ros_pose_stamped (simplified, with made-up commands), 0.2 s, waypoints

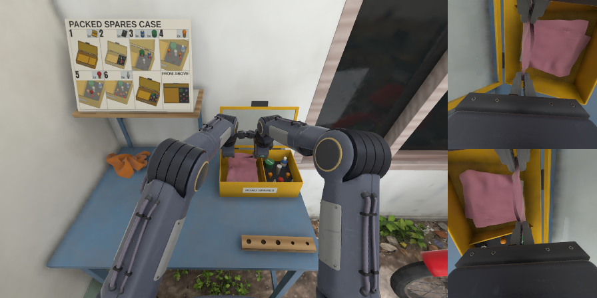R 662 -137 131, 37 8 -93, 93 -2 37, 3. L 665 -27 134, 37 -9 -92, -93 2 -37, 5. Base. Head 0 41. Camera 58 -1 697, 75 0 -66, 0 -100 0
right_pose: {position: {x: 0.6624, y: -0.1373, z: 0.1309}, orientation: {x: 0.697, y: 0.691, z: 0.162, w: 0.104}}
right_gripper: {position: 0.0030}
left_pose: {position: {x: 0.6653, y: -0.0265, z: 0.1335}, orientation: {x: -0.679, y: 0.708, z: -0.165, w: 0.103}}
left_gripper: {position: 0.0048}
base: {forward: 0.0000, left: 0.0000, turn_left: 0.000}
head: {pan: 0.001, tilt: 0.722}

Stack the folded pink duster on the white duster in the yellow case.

right_pose: {position: {x: 0.6401, y: -0.1365, z: 0.1219}, orientation: {x: 0.698, y: 0.689, z: 0.159, w: 0.108}}
right_gripper: {position: 0.0050}
left_pose: {position: {x: 0.6444, y: -0.0273, z: 0.1237}, orientation: {x: -0.676, y: 0.711, z: -0.162, w: 0.105}}
left_gripper: {position: 0.0039}
base: {forward: 0.0000, left: -0.0002, turn_left: 0.000}
